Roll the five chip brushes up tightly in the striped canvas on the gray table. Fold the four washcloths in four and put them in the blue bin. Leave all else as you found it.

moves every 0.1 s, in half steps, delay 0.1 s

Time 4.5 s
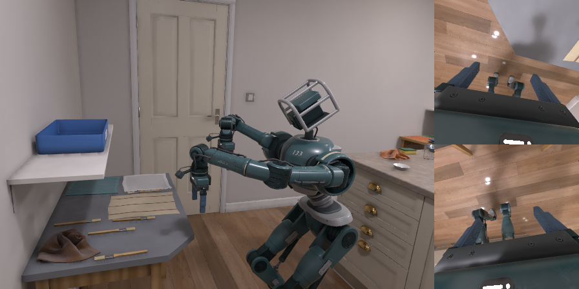C514 R515617609501600500468500595110e527572683 L488630521500600500468500595110e557585494

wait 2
R504502495498502499500
R508504491495504496500
R514506482490504493500
R517506475487508490500
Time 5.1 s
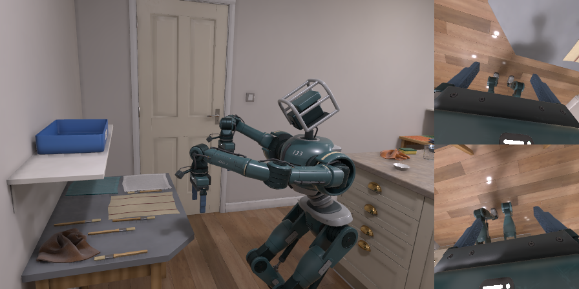C514 R516618608502600498470503595110e527573683 L488630521500600500468500595110e557585494

R524508469483510488500e502500501
R529508462480514485500e503500503
R533504458477516482500e502504505
R538502451475520476500e500508504
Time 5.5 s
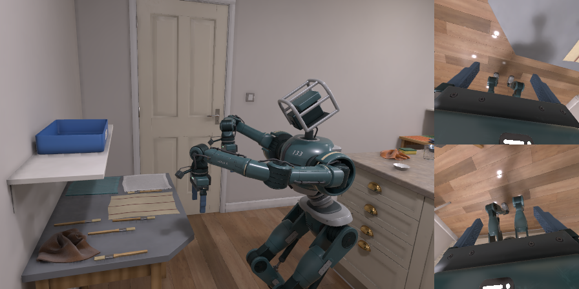C514 R521619600511598484480518596110e527573683 L488630521500600500468500595110e557585494

R545498445473524471500e500508504
R547494442470528468500e501510507
R547486440470530463500e501510507
R546478437470534459500e500512504
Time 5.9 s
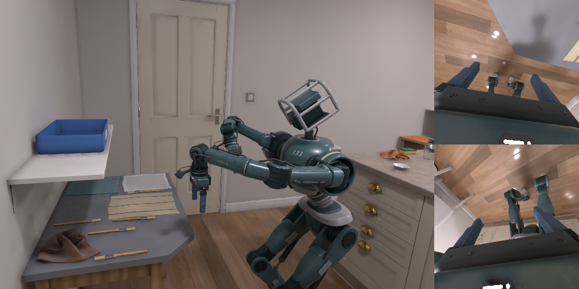C514 R531619588526589462504539592110e527575684 L488630521500600500468500595110e557585494

R545470434470538453500e500512504
R541462435470542448500e501514507
R531454437472544443500e501514507
R519448441473548436500e502514505
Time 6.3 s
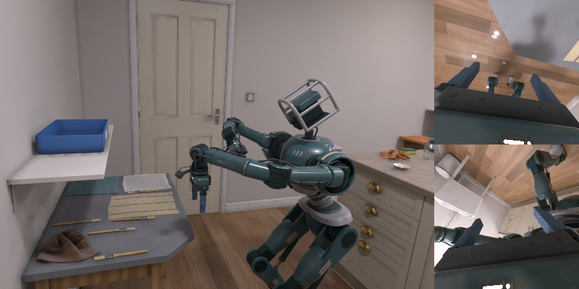C514 R540612574538566435545549575110e527577685 L488630521500600500468500595110e557585494

R506444444474550433500e502514510
R493442449477552427500e501514507
R480440455480556413500
R466442462484558395500
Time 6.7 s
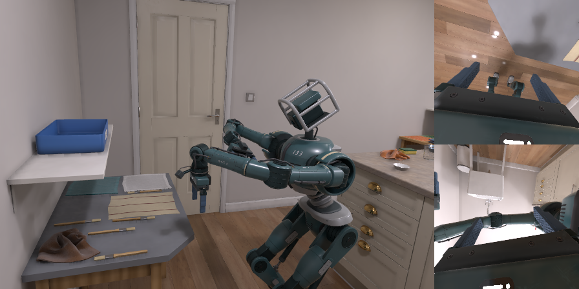C514 R540600563534532412588523542110e527580686 L488630521500600500468500595110e557585494

R453448472489554382500
R440460479493552373500
R425472483495554369500
R420484490495554374500
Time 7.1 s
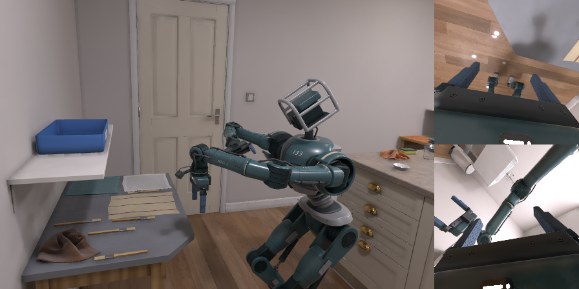C514 R531591557513507401588453509110e526584687 L488630521500600500468500595110e557585494

R420496499494552382500
R421510506492550386500e495498496
R427522514491550388500e496496494
R434534522492552392500e496498494
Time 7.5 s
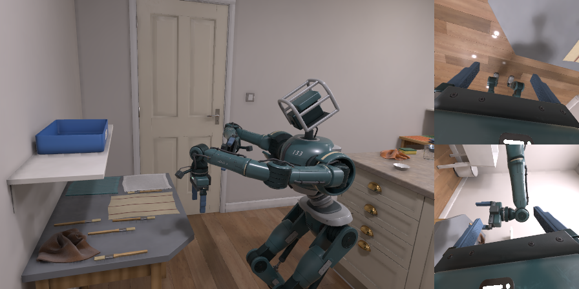C514 R512591557474508404506401490110e525585686 L488630521500600500468500595110e557585494

R444546529491554398500e494502493
R455554533489556402500e494498493
R466558540490556407500e497492492
R477562544493558414500
